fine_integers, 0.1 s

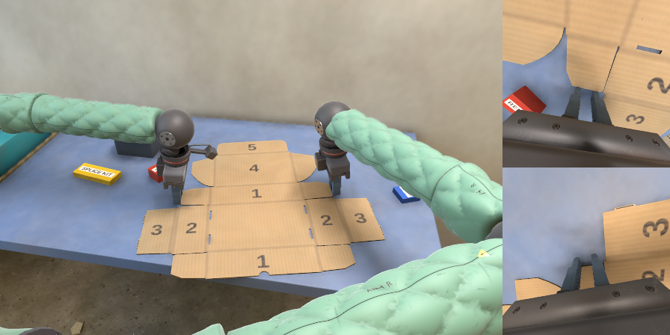R 816 -386 815, 13 -7 -99, -90 -42 -9, 20. L 663 -9 816, 4 14 -99, -94 -33 -9, 20. Camera -32 -470 1466, 77 28 -57, 32 -95 -3
81583,-38615,81530,-26271,16906,-2299,2014,66339,-857,81626,-24568,17272,695,1951

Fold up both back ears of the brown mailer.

81435,-38052,82639,-24938,17562,-2248,2024,66368,-1264,82803,-24990,16018,-315,1957
